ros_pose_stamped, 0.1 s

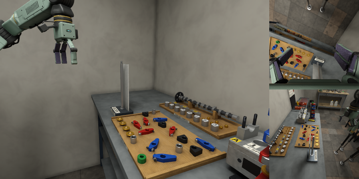R 554 -42 309, 0 0 -100, 0 100 0, 120. Base. Camera 326 -645 327, 70 68 -21, 70 -71 0
pose: {position: {x: 0.5540, y: -0.0418, z: 0.3089}, orientation: {x: 0.000, y: 1.000, z: 0.000, w: 0.001}}
gripper: {position: 0.1200}
base: {forward: 0.0000, left: 0.0000, turn_left: 0.000}

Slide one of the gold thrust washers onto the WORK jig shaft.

pose: {position: {x: 0.5544, y: -0.0420, z: 0.3087}, orientation: {x: 0.000, y: 1.000, z: 0.000, w: 0.000}}
base: {forward: 0.0479, left: -0.0223, turn_left: 0.016}
